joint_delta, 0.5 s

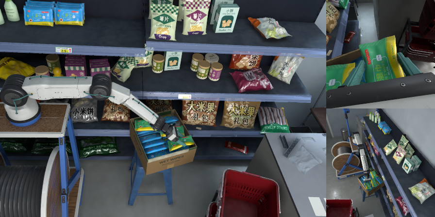R joints 89 80 56 45 -11 127, 220 -962 223, -13 -78 -61, -98 0 20, 79. Camera -933 -614 1656, 70 -12 -70, -7 -99 9

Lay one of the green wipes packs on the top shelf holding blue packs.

R496417590506497499495
